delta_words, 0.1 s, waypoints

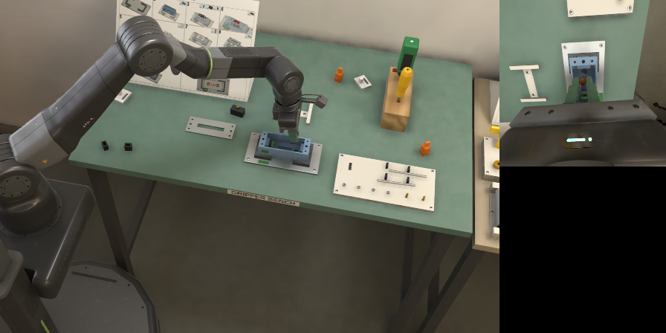R 146 1344 1105, 18 98 -2, -17 1 -99, 13. Base. Camera 1432, 1 80 60, 100 -2 0

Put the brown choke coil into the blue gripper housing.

R right 4 near 3 cw 1 close 13 B500500500
